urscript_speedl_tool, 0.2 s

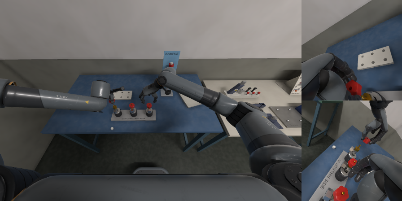R -12 523 404, 1 100 -4, -100 1 3, 55, tips 17 11 124, 27 82 125, 6 82 125, -13 40 66. L -252 509 404, 1 100 -1, 49 -1 -87, 28, tips 17 -24 123, 25 -68 125, 6 -69 125, -13 -42 56. Base. Head 0 52. Camera 697, 0 79 62, 100 0 0

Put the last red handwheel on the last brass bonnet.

speedl(in_tool([0.000, 0.000, 0.000, 0.00, 0.00, 0.00]), a=5) # right
rq_move(109) # right
set_thumb([0.000, 0.000, 0.000]) # right
set_index([0.000, 0.000, 0.000]) # right
set_middle([0.000, 0.000, 0.000]) # right
set_ring([0.000, 0.000, 0.000]) # right
speedl(in_tool([0.008, 0.005, 0.063, 0.00, 0.00, 0.00]), a=5) # left
rq_move(220) # left
set_thumb([0.000, 0.000, 0.000]) # left
set_index([0.000, 0.000, 0.000]) # left
set_middle([0.000, 0.000, 0.000]) # left
set_ring([0.000, 0.000, 0.000]) # left
set_base([0.000, 0.000, 0.00])
set_head([0.00, 0.00])
